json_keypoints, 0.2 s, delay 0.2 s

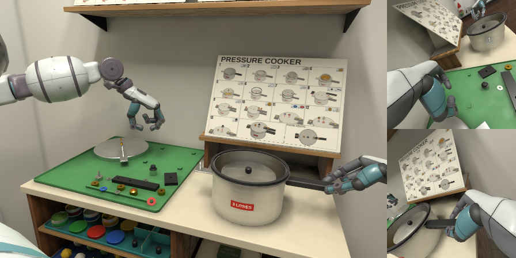R 827 -321 109, -21 80 -57, 97 25 -1, 11, tips 22 37 153, 23 81 154, 9 55 78. L 815 307 132, 0 0 -100, -68 74 0, 10, tips 24 -35 132, 26 -78 135, 8 -54 92. Base. Camera 137 -352 455, 79 52 -32, 56 -83 1
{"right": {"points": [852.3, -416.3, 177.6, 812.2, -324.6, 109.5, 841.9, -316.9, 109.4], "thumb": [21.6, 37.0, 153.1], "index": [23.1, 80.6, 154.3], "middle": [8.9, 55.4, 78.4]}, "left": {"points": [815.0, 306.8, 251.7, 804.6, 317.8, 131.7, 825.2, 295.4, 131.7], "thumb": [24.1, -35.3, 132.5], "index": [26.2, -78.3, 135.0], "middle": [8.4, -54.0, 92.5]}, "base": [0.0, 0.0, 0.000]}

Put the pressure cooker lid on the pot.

{"right": {"points": [852.4, -416.3, 177.4, 817.3, -323.4, 109.3, 836.7, -318.3, 109.2], "thumb": [23.9, 66.0, 143.1], "index": [28.2, 50.4, 143.1], "middle": [8.9, 55.5, 78.3]}, "left": {"points": [818.7, 391.5, 223.3, 808.5, 403.6, 103.4, 828.4, 380.9, 103.2], "thumb": [24.1, -36.8, 133.4], "index": [26.1, -79.9, 135.2], "middle": [8.3, -54.9, 92.8]}, "base": [0.1, -0.1, 0.000]}
